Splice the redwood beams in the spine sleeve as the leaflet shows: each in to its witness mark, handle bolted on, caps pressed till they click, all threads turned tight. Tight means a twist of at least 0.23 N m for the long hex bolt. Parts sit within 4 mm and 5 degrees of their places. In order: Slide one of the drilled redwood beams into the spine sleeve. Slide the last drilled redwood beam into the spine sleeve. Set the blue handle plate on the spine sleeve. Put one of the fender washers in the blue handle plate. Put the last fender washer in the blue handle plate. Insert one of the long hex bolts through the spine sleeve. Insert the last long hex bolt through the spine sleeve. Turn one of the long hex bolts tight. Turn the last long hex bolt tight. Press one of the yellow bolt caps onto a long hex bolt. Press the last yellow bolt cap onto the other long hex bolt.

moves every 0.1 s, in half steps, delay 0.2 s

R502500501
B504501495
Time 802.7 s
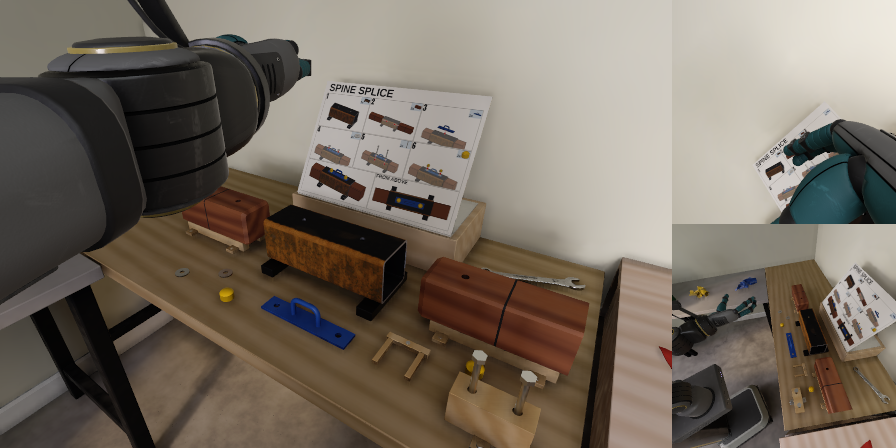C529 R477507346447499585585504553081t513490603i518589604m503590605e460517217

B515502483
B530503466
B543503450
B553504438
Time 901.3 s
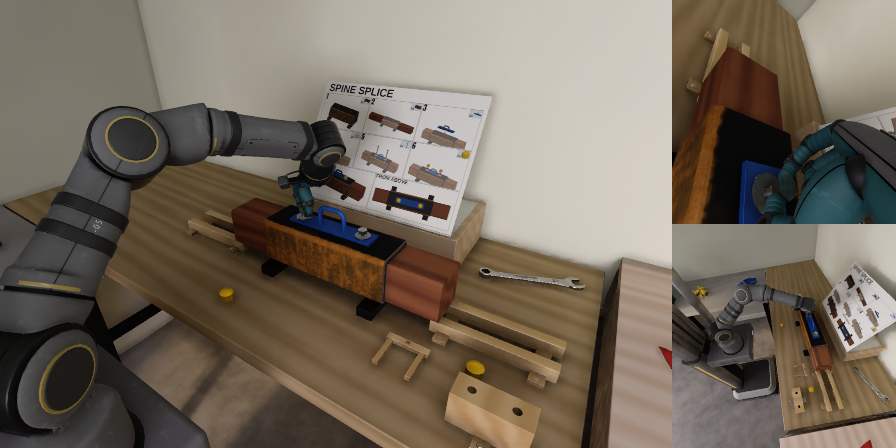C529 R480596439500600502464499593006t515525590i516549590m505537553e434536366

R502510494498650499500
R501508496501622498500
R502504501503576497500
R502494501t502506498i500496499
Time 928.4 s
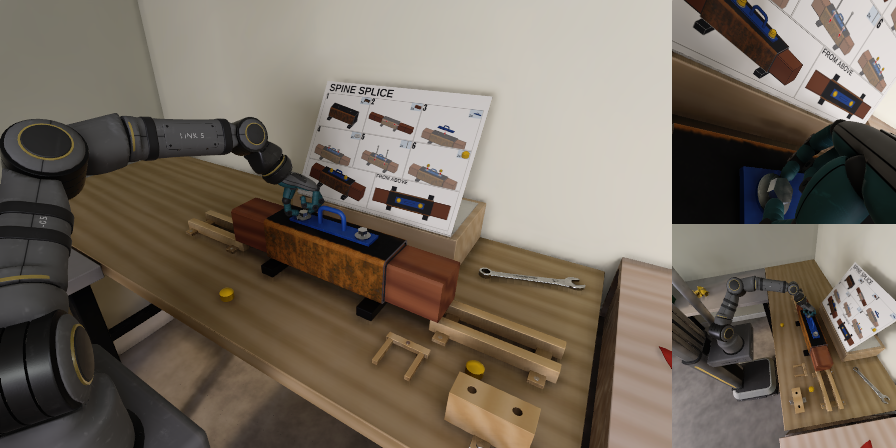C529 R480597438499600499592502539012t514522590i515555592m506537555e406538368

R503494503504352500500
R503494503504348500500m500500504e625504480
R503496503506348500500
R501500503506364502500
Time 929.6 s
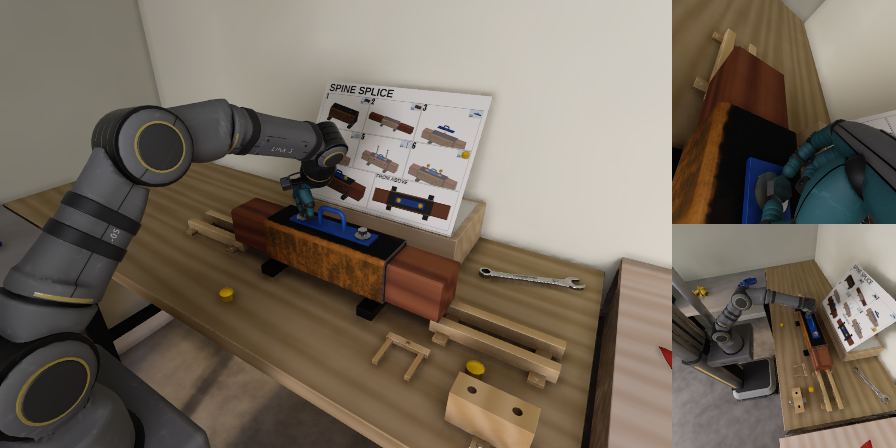C529 R480597438500600500459500591014t514521590i514558592m505537562e444533359

R501500498500510500500i500495500
R501500498500516500500t500498499i500499499
R501500498500528500500t500501499i500498498m500500499
R503498499500544500500t500504498i501495497m501500497
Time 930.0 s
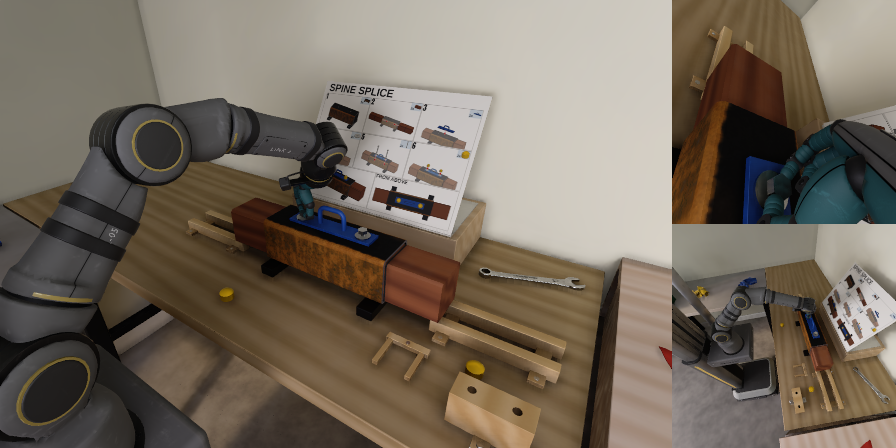C529 R481597438500600500462500593007t515525591i515553592m505537562e443532358

R503496499500574500500t500506498i501494497
R503494499500604500500m500500497
R503492499498628499500t501507498i501493498m500500497e402470493
R501492498500638500500e381492516
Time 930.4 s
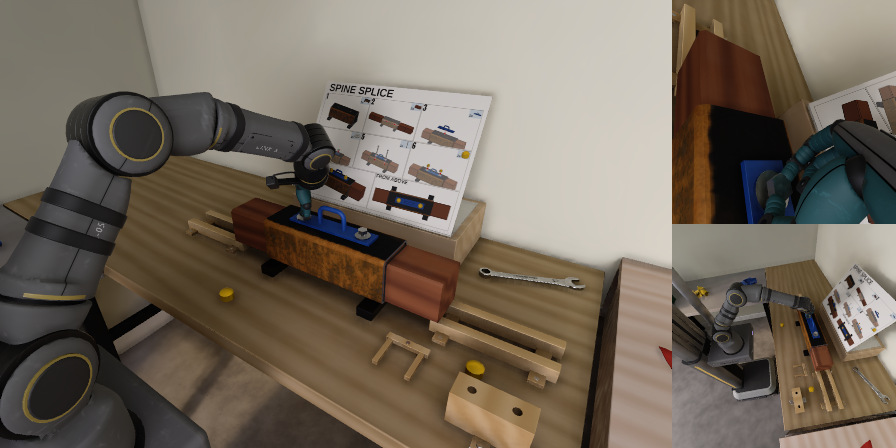C529 R481598438500600499489501599006t514525590i515551591m506537560e439529356

R500494500501642498500t501507497m500500497
R498494499501642496500i501493497
R498496499502642494500
R497498497500644494500i501494498m500500498
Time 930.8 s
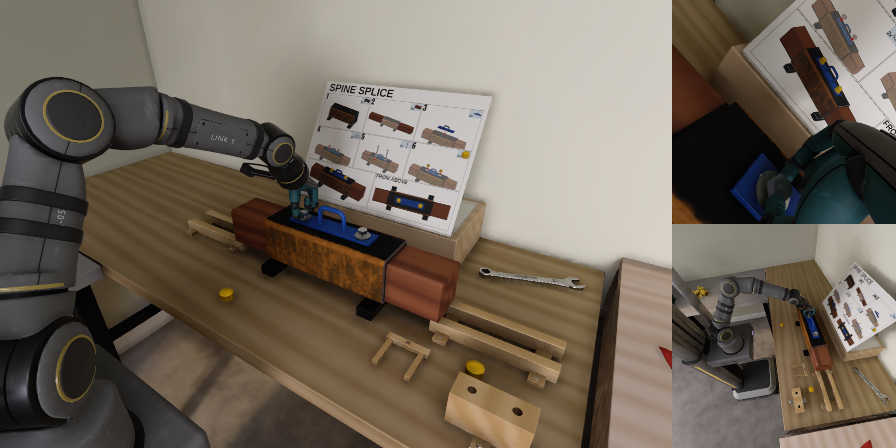C529 R481598438498600498560503580006t514526590i515550591m505537556e423526358

R499498497500644494500t502506498i501495498m500500498
R500498500500642496500m500500498
R501500498498608495500t502505498i501496498m500501498
R501500498497566497500t501504498i500497498
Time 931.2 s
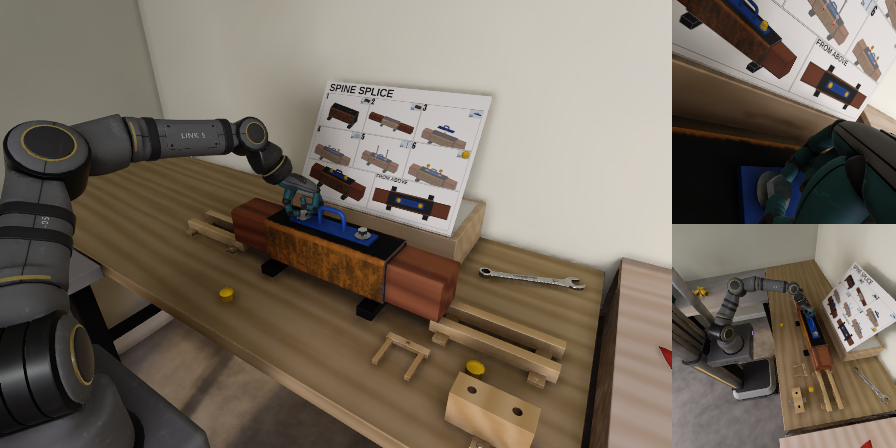C529 R480598437498600500599502514006t514525590i515550591m505537554e405541370

Rm500501500
R503500499498510499500t501503499i500498499m500500501
R503500499m500499502
Rt502504498
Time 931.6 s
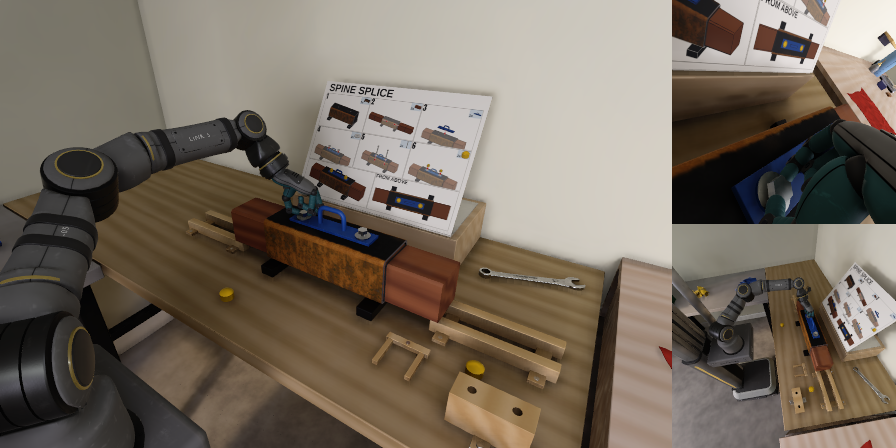C529 R480598437500600500597500476007t514525590i515551592m505538553e409552376

Ri501497498m500500501
R503500499499494502500t501503499i500498499
R503500499499480502500t500501500i500499500m500500499
R503498499499454502500t500499500i500501500
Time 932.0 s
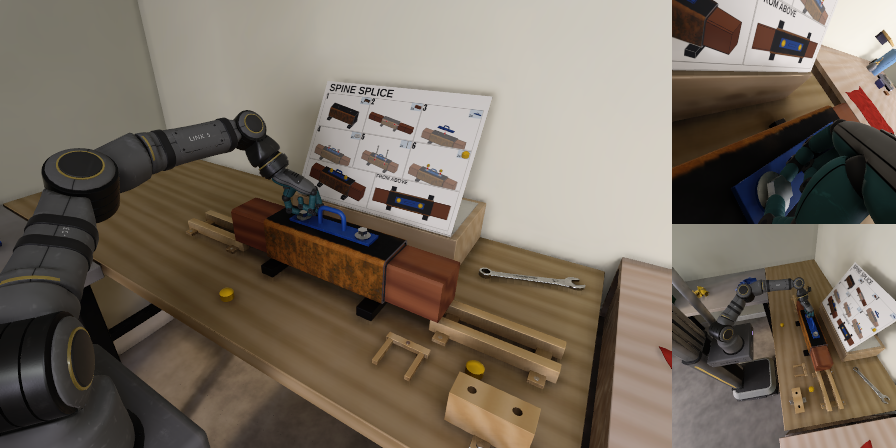C529 R480598437500600500597500476007t514525590i515551592m505537555e409553377

R502498501500416500500t500498500i500502500e466438460
R501496503500384500500t500497500i500503500
R501494503500370500500t499497500i499503500
R504492501500370500500t499496500i499504500
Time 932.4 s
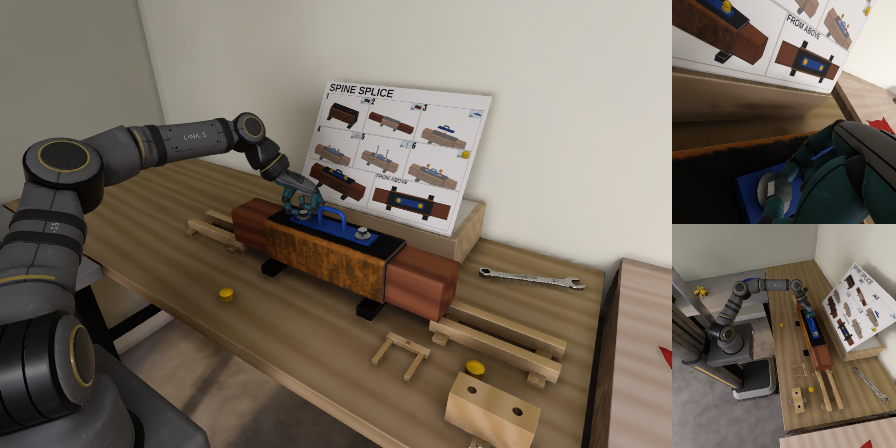C529 R480597438499600500600501504009t514523591i515552592m505537554e406548374

R504494501500366500500t499499500i499504500m500500501
R503494503502358501500t501500500m500500505e632422425
R503494503503352499500m500499506
R504492501505350498500m500499506
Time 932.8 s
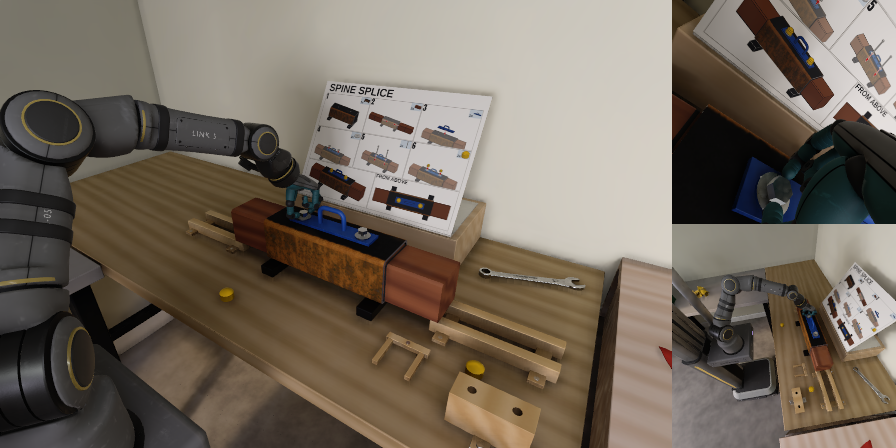C529 R481598438498600498571503570014t513520591i514557592m505537554e413531363

R503494503506348500500m500500504
R501498503506352502500
R501500503505388504500m500501502
hold
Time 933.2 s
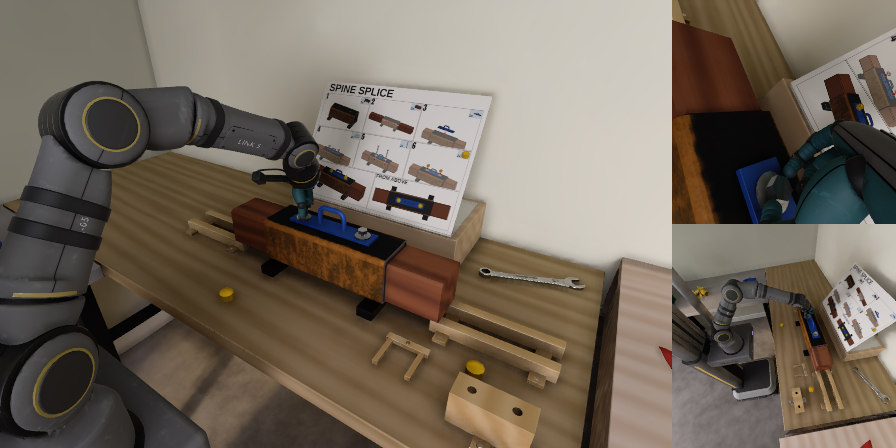C529 R481597438501600498497502600014t514521591i514558592m505536561e434526356

hold
R501500498501492503500
hold
hold
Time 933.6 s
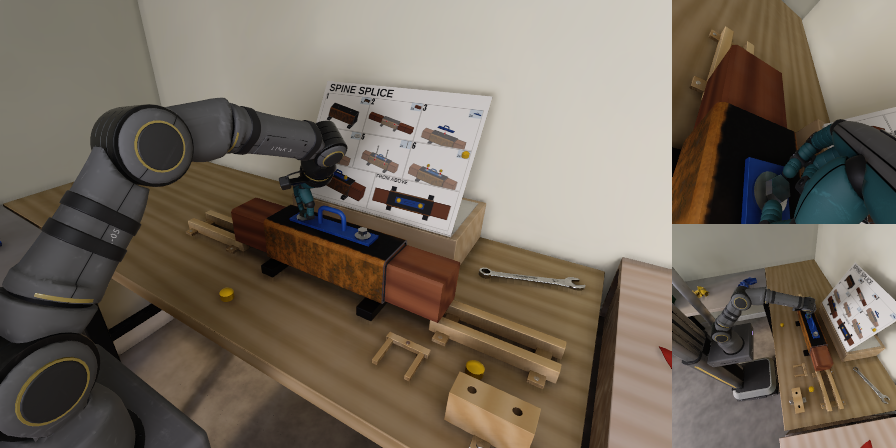C529 R480597438500600500460500592014t514521591i514558592m505537562e444532358

hold
R501500498500502500500t501505500i501495500
R501502498500504500500
R501502498501508498500t500505500i501495500
R501502498500512500500i500496500
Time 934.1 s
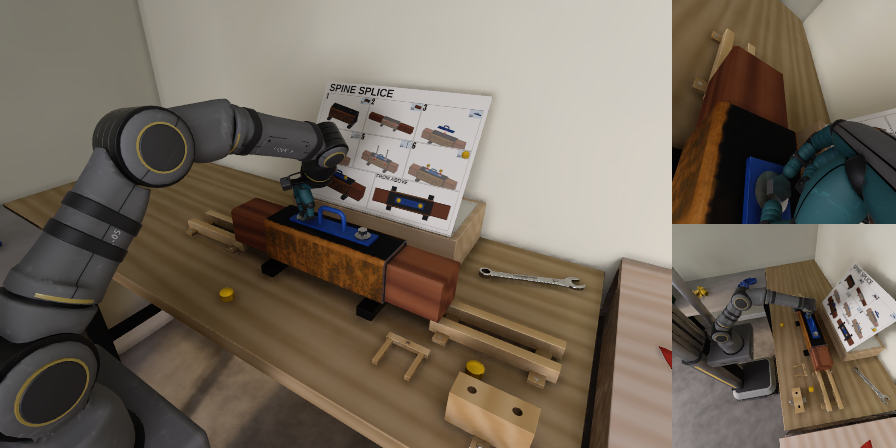C529 R481597438500600500460500592013t514521591i514557592m505537562e444533358

R500500500500522500500t499498499i500499499
R502498501500536500500t500501498i501496498m500500499
R503496499500562500500t500504497i501494496m500500497
R503494499498592499500t501506497i501494497e432464483
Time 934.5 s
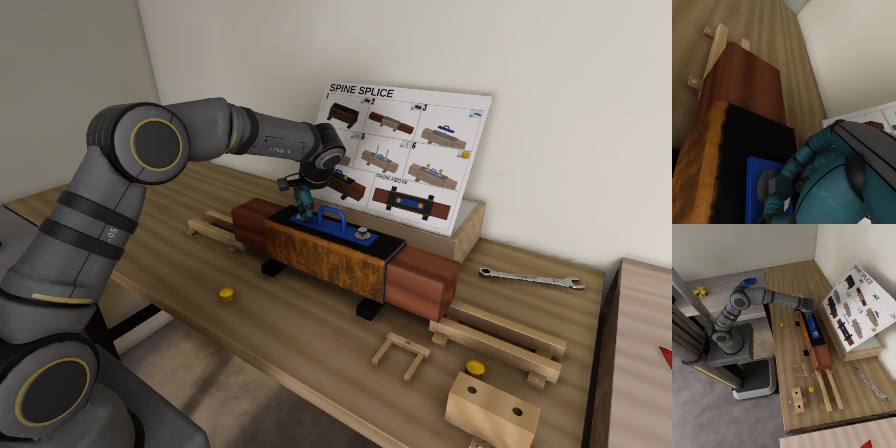C529 R481598438500600500465500594007t514525591i515552592m505537562e443531358

R503494497498618499500t501507498i501493498m500500497
R503492499500634500500t501507498m500500497
R501492498501640498500
R499494497503642497500t501508497i501493497m500500497e356542553
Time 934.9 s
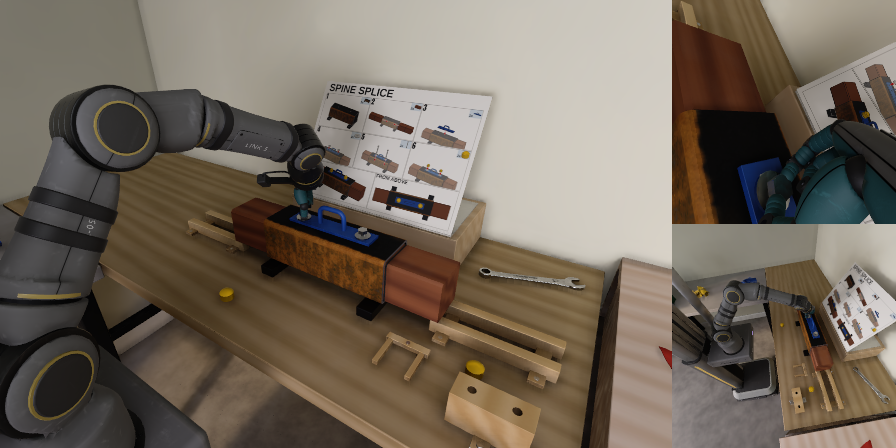C529 R481598438500600498508502600006t514525590i515551591m505537559e434526355

R499496497502642494500
R497496497502640494500
R497498497500640494500m500500498
R498498499500640496500
